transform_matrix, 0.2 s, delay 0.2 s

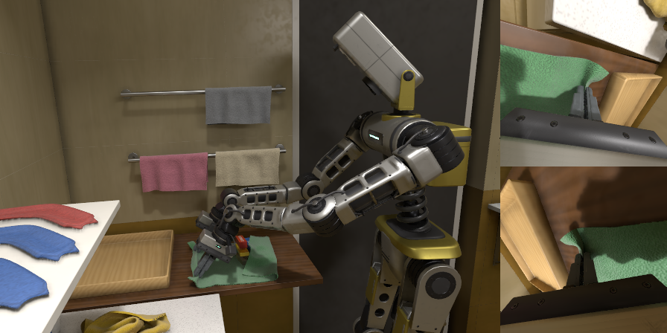R 667 -121 22, 57 9 -81, -80 -13 -58, 3. L 642 46 23, 57 9 -82, 81 13 58, 3. Base. Camera 484 1020 571, -1 -97 -23, -100 1 -3
right matrix: 0.157 -0.805 0.573 0.667 -0.988 -0.130 0.089 -0.121 0.002 -0.580 -0.815 0.022; gripper: 0.003
left matrix: -0.160 0.807 0.568 0.642 0.987 0.129 0.095 0.046 0.003 0.576 -0.818 0.023; gripper: 0.003
base: 0.000 0.000 0.000

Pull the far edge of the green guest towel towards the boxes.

right gripper: 0.001
left gripper: 0.001
